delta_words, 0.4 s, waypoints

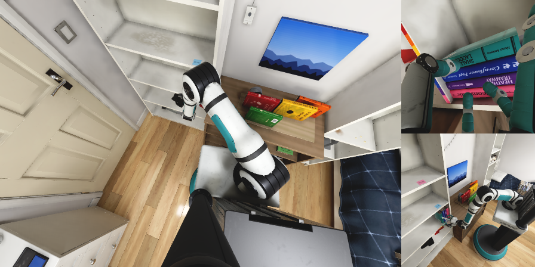R -29 817 635, 17 37 92, 98 -15 -12, 50, tips 0 -33 146, 109 -35 133, 19 27 146, -20 26 146, -113 -37 129. Base. Camera 904, 0 93 36, 100 0 0

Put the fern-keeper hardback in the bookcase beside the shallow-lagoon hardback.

R right 86 up 56 near 51 tipnear 20 ccw 13 tipright 9t500500500i503499497m500500500r500500500l500500500 B500500500
